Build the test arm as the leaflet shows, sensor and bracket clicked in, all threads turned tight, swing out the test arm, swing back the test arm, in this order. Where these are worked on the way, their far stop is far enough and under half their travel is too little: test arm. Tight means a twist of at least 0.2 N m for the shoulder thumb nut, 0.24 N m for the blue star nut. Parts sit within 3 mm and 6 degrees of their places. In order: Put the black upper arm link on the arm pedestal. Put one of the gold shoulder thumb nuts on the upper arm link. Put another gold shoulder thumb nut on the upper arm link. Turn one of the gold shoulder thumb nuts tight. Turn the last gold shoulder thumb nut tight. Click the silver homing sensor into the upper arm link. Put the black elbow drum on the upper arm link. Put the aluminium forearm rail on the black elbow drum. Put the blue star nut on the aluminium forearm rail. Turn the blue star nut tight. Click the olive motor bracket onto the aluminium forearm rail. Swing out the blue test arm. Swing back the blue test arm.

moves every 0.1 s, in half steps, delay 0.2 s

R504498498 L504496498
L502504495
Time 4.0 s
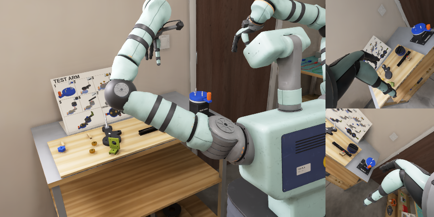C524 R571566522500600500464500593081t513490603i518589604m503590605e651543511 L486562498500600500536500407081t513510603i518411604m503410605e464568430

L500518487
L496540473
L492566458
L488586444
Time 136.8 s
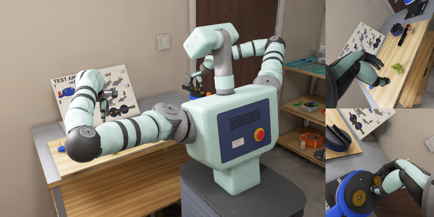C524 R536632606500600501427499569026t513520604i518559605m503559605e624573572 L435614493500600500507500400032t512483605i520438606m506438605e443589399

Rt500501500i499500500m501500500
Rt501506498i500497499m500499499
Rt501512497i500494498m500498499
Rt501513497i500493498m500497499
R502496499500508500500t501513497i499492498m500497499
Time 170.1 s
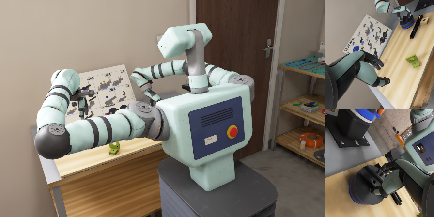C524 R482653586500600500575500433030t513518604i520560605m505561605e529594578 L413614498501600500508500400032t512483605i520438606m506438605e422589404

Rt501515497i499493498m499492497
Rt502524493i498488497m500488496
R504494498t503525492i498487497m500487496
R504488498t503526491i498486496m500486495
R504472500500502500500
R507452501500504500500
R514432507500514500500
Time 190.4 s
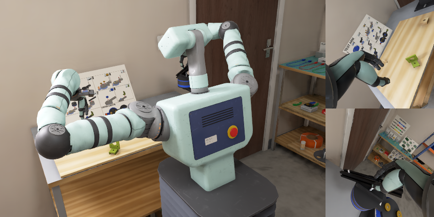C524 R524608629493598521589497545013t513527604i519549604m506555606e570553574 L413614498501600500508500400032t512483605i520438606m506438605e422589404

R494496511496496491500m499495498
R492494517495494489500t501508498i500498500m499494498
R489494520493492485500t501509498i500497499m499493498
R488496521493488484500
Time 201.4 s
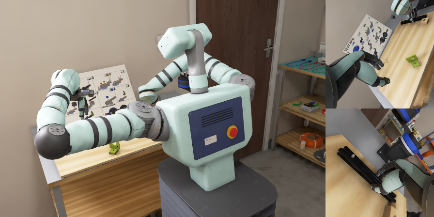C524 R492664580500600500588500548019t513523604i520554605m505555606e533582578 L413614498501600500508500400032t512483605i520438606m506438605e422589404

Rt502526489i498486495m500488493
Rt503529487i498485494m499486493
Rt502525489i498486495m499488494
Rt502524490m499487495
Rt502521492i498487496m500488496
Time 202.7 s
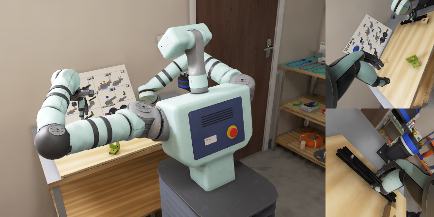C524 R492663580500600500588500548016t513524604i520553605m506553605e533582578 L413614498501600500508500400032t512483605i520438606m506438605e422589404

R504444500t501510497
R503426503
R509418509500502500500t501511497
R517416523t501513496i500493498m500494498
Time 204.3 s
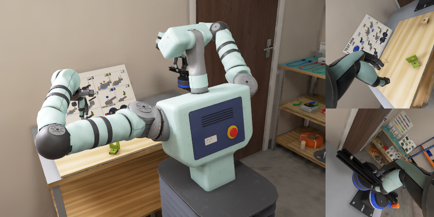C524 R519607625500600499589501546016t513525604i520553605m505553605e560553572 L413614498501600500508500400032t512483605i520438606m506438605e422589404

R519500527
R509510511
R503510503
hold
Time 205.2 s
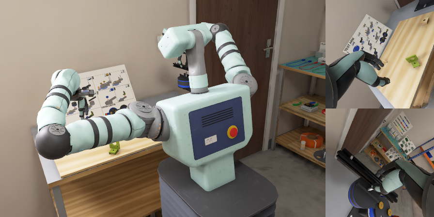C524 R523607632500600501589500546016t513525604i520553605m505553605e561555574 L413614498501600500508500400032t512483605i520438606m506438605e422589404

R505504498509500505500e518506510
R505506498
R504504498503500501500
R502502499
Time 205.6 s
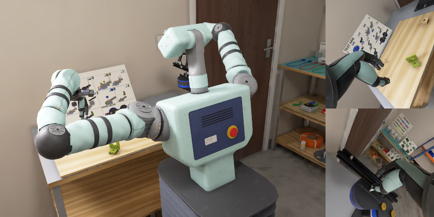C524 R523608632497600507589499546016t513525604i520553605m505553605e564555575 L413614498501600500508500400032t512483605i520438606m506438605e422589404

hold
hold
hold
R504498500
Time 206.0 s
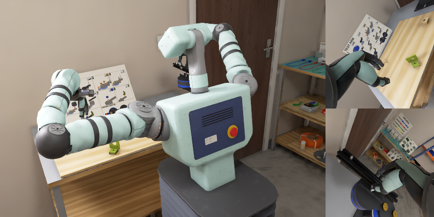C524 R523609632497600507589499546016t513525604i520553605m505553605e564555575 L413614498501600500508500400032t512483605i520438606m506438605e422589404

R504502500500502500500
R504506500
R504508498
R504508498
R504508498
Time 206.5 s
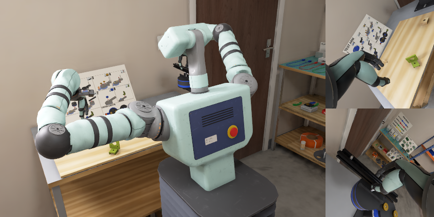C524 R523610632497600507589499545016t513525604i520553605m505553605e564556576 L413614498501600500508500400032t512483605i520438606m506438605e422589404

hold
hold
hold
R502500499
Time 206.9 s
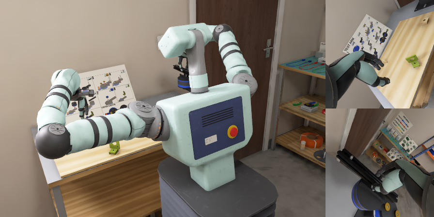C524 R523612632497600507589499545016t513525604i520553605m505553605e565556576 L413614498501600500508500400032t512483605i520438606m506438605e422589404

R502504499
R504508498
R504512498
R504512498
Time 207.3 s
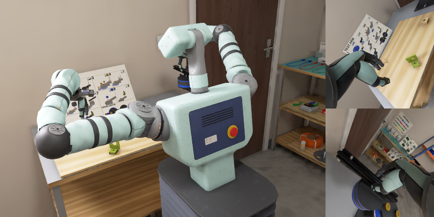C524 R523613632497600507589499545016t513525604i520553605m505553605e565557577 L413614498501600500508500400032t512483605i520438606m506438605e422589404

R504510498
R502506499
R502504499
hold
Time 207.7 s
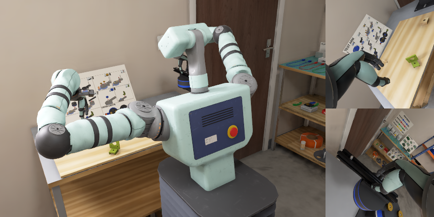C524 R523617632497600507589499545016t513525604i520553605m505553605e565558578 L413614498501600500508500400032t512483605i520438606m506438605e422589404

Rt502512496m499496499
Rt502513496i500493498
hold
Rt502515496i499492498m500495499
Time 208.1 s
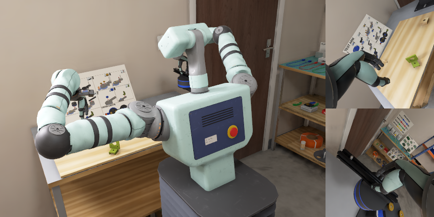C524 R523617632497600507589499545016t513525604i520553605m505553605e565558578 L413614498501600500508500400032t512483605i520438606m506438605e422589404

R504498498501498502500t502514496
R504498498501496502500
R504500498500494500500t501511497i499494498m500496499
R502500499500494500500t501509497i499495498m500498499
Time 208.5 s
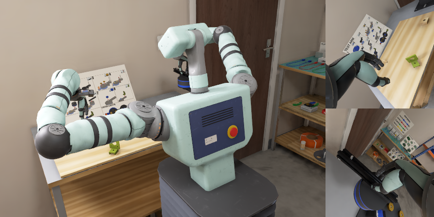C524 R523617632497600507588499547015t514525604i520553606m505552605e565558578 L413614498501600500508500400032t512483605i520438606m506438605e422589404

Rt500507498i499496498m500499500
hold
Rt500510497i499494498m500498499
Rt501515495i499491497m500495498
Rt501519494i499489497m500493498
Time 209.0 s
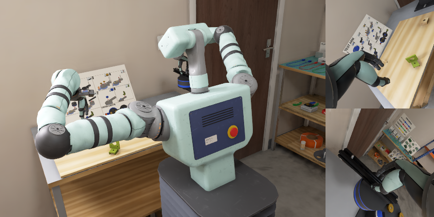C524 R523617632497600507587499549016t514525604i520553605m505553605e566558578 L413614498501600500508500400032t512483605i520438606m506438605e422589404

R502498499500498500500t501520492i499488496m500492497
R502498499500496500500t501521492
Rt501519493i498490496
R504498498501496502500t501517494i498490497m499494498
Rt501515495i498492497m499495498
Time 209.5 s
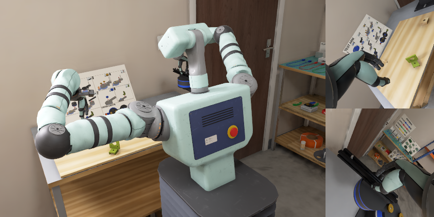C524 R523617632497600507586499550015t514525604i521553605m506552605e566558578 L413614498501600500508500400032t512483605i520438606m506438605e422589404

Rt500513496i499493498m500496499
Rt500511497m500497500
hold
Rt500508498i499495499m500498500 L502498499i500499500m500499500
Rt500503499i500498499m500499499 L495504504500496500500t500506500i500494500m500493500
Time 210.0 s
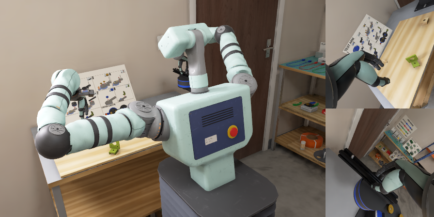C524 R523617632497600507586499552016t514525604i520553605m505552605e567558578 L413614498501600500508500400032t512483605i520438606m506438605e422589404

Rt500500499i500501500m500501500 L486514508500490500500i500493500
Rt500499500i500502500m500502500 L473530517500480500500
R502498499t500499500i500502500m500503500 L457544526501470502500
Rt500498500i500503500m500503500 L442558533501460502500
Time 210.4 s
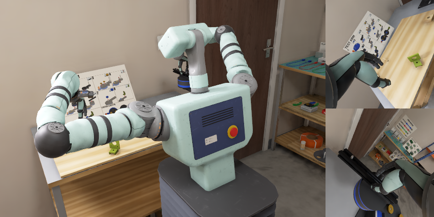C524 R523617632496600507586499552018t514523604i521554605m505553605e567558578 L409618500501600500516500401044t512489605i520432606m506432605e421587406

R502494499t500495500i500506500m500507501 L433568537501454502500
R504482498t499495500i500506500m500509501 L429574541501452502500
R507470497500498500500m500506500 L429576541501452502500
R518460485500490500500m500502500 L429574541501452502500
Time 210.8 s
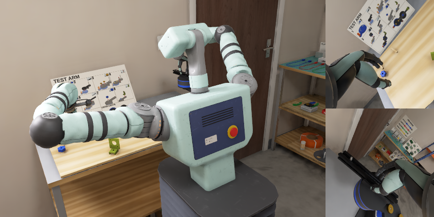C524 R523615632496600507586499552029t514519604i521560605m505560605e567557577 L395634509501600500547499412045t512489605i520431606m506431605e414583415

R533454472499480498500 L431572540502452504500
R554454455497468499500i499500500 L441562534500458504500
R570458442497458497500e615488476 L452550529500464504500
R580464430497450497500e635514478 L467534519502474504500
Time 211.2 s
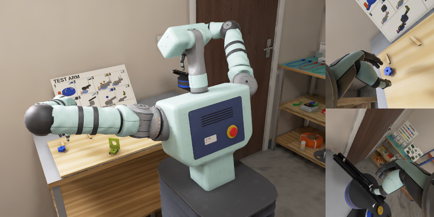C524 R529607626496600506577499564032t513517604i520562605m505562605e579551572 L379650518501600499574499433045t512489605i520431606m506431605e405583430

R587466425495446498500e643538476 L479520512502484504500
R590466422496444495500e639556472 L492506506
R588468423496444495500e626572467
R588468423496444495500e613588464
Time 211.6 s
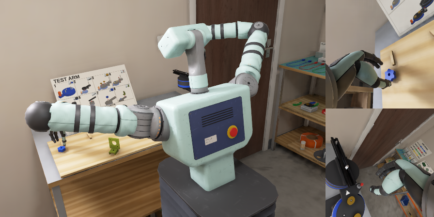C524 R547599610496600503545499589032t513517604i520562605m505562605e610558566 L374656521500600500582500443045t512489605i520431606m506431605e402585437

R587470425498446495500e597590458
R578472434498452495500
R565476444498460495500
R545482460498472495500
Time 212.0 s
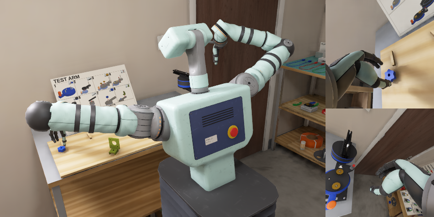C524 R564593594498600502507499600032t513517604i520561605m505562605e632577556 L374656521500600500582500443045t512489605i520431606m506431605e402585438

R526490475498484496500
R512494488497492499500e508504488
hold
hold
